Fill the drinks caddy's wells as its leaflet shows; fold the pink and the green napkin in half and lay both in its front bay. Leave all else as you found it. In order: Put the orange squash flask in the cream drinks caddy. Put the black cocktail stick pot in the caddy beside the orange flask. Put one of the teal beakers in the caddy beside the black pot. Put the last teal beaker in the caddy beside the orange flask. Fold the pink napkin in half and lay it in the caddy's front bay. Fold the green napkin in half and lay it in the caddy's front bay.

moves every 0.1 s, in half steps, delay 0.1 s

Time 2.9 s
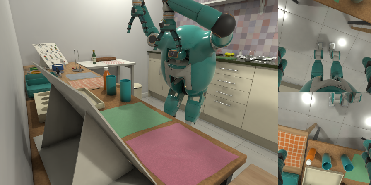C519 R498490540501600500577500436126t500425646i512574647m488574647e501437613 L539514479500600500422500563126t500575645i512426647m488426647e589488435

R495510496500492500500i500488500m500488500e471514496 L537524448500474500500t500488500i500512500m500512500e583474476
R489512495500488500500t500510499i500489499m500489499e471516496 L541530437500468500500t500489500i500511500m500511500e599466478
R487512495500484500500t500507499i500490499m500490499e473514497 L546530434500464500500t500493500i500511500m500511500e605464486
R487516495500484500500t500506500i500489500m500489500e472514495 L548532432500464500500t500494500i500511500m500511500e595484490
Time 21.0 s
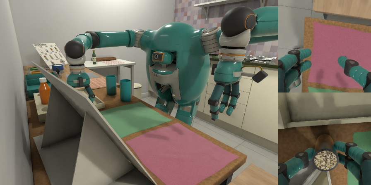C519 R441571412500600500583500555031t500476646i512524647m488523647e435504487 L561550356500600500423500437045t500531645i512470647m488470647e627488387

R500496500t500517494i500487496m500487496
R500478500
R497456502
R484442519
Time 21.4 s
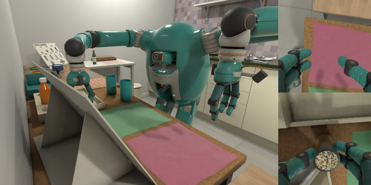C519 R441568412500600500583500555029t500477645i512524646m488523647e435503487 L560550356500600500422500437045t500531645i512470647m488470647e627488387

R470440538
R453458559
R441484573
R436496579
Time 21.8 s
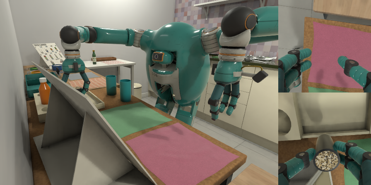C519 R431558424500600500583500555029t500477645i512524646m488523647e428497499 L561550356500600500422500437045t500531645i512470647m488470647e627488387

R436494579
R437494581
R436494579e482486576
R429494574500500500500e487486565
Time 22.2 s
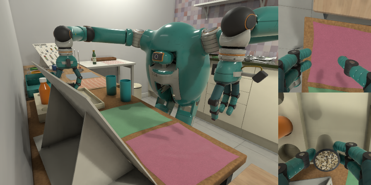C519 R419557439500600500583500555029t500477645i512524646m488523647e423496512 L560550356500600500422500437045t500531645i512470647m488470647e627488387

R424494563e492490555
R413496543
R406494519
R408496491
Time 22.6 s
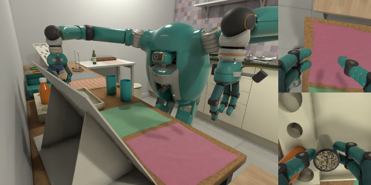C519 R398555450501600500583500555029t500477645i512524646m488523647e421494522 L560550356500600500423500437045t500531645i512470647m488470647e627488387

R415500469
R438512470
R464522479
R483518490
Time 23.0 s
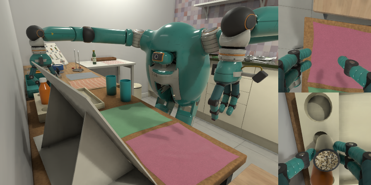C519 R385557445501600500583499555029t500477645i512524646m488523647e423497511 L560551355500600500423500437045t500531645i512470647m488470647e627488387

hold
hold
hold
R500502500
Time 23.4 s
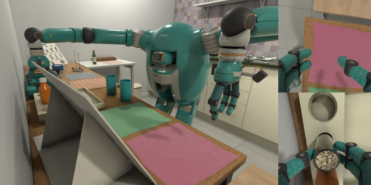C519 R384558445500600500583500555029t500477645i512524646m488523647e424498508 L560550356500600500422500437045t500531645i512470647m488470647e627488387

R497506500503500498500
R497508500504500495500
R500510497503500493500
R500510500
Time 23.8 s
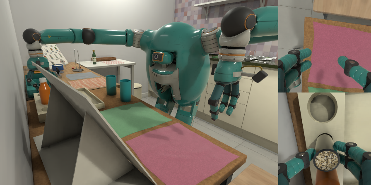C519 R384560445503600502583497555029t500477645i512524646m488523647e425499506 L560550356500600500423500437045t500531645i512470647m488470647e627488387

R500512500
R498510501
R500512500
R500512500
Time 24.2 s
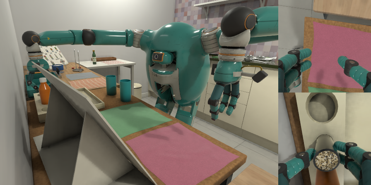C519 R384563445504600502583496555029t500477645i512524646m488523647e426501504 L560550356500600500422500437045t500531645i512470647m488470647e627488387

R500512500
R500510500
R500510500
R500510500
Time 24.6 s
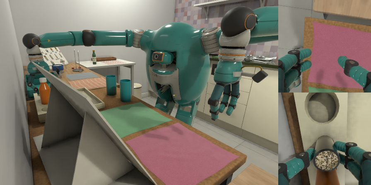C519 R384565445504600502583496555029t500477645i512524646m488523647e426502504 L560550356500600500422500437045t500531645i512470647m488470647e627488387

R500512500t500515495m500486495
R500512500
R500510500
R500510500
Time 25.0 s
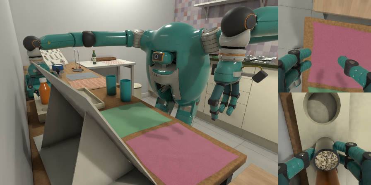C519 R384568445504600502583496555029t500477645i512523646m488523646e426503504 L560550356500600500422500437045t500531645i512470647m488470647e627488387

R500512500
R500512500
R500500500
hold
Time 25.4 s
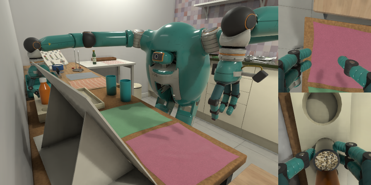C519 R384569444504600502583496555029t500477645i512523646m488523646e426504504 L561550356500600500422500437045t500531645i512470647m488470647e627488387

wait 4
Rt500514496i500488497m500488497
Rt500506499i500495499m500495499
Rt500499500i500501500m500501500
R500496500t500498500i500502500m500502500
R500476500t500497500i500503500m500503500
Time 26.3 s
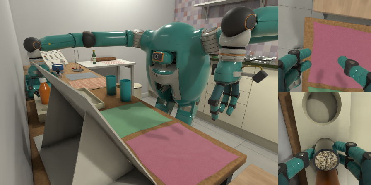C519 R384569444504600502583496555031t500476646i512524646m488524647e426504504 L561550356500600500422500437045t500531645i512470647m488470647e627488387

R500448500t500497500i500504500m500504500
R502418499t500491500i500509500m500509500
R510406500t500483500i500517500m500516500
R536422506t500477500i500523500m500523500
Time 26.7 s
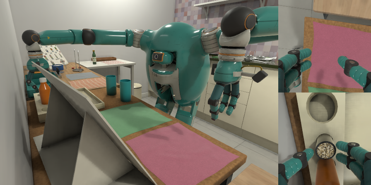C519 R384558444504600502583496555040t500471646i512529647m488528647e426499504 L560550356500600500422500437045t500531645i512470647m488470647e627488387

R564448511i500518500m500518500
R585468517500500500500
R601484520
R611496520500500500500
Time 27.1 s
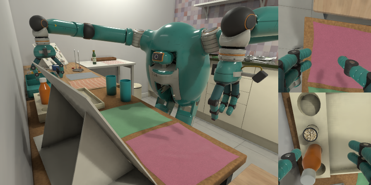C519 R396545447503600502583497555083t500450646i512550647m488549647e423491515 L560550356500600500422500437045t500531645i512470647m488470647e627488387

R614500520
R613502522500500500500
R613502522
R611502520499500498500
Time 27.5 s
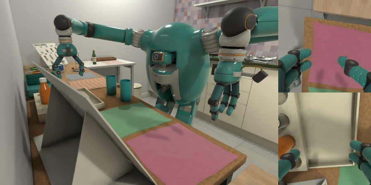C519 R420545452501600502583498555085t500448646i512551647m488550647e421489526 L560550356500600500422500437045t500531645i512470647m488470647e627488387

R611502520e501488509
R611502520
R611500520
R611500520500498500500
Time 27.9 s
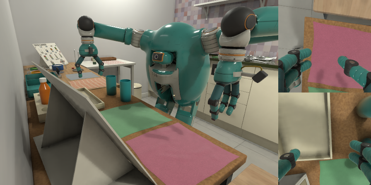C519 R444545457501600501583499555085t500448646i512551647m488550647e422487529 L560550356500600500422501437045t500531645i512470647m488470647e627488387

R611500520
R611500520
R611500520499500498500
R599500519e514486446
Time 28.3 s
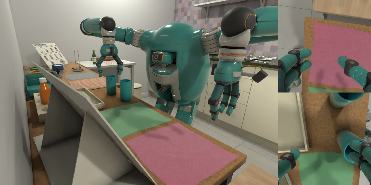C519 R468545462500600501583500556085t500448646i512551647m488550647e422486522 L560550356500600500423500437045t500531645i512470647m488470647e627488387

R579500516
R550500509
R519500503
R503500500500500500500
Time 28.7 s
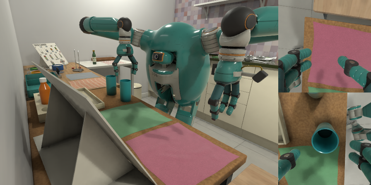C519 R485545465500600500583500556085t500448646i512551647m488550647e425484511 L561550356500600500422500437045t500531645i512470647m488470647e627488387

hold
Rt500502500i500499500
R496510501t500507500i500495500m500496500
R492526503
